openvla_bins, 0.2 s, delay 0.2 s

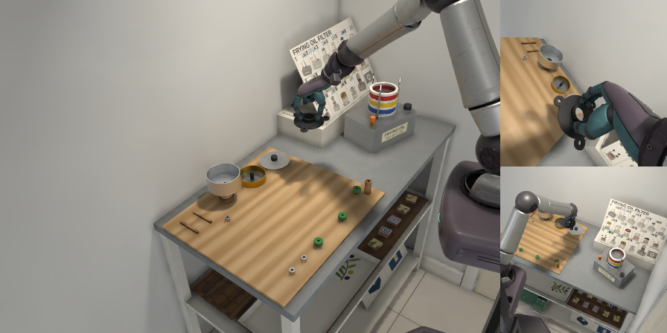R 184 -159 1316, 6 80 59, -95 -13 28, 36, tips 15 21 124, 24 71 125, 5 72 125, -10 42 56, -22 42 51. Base. Camera 1769, -8 -81 -59

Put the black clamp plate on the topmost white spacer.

157 109 142 129 131 130 56 128 128 128 128 128 128 128 128 128 128 128 128 128 128 128 128 128 128
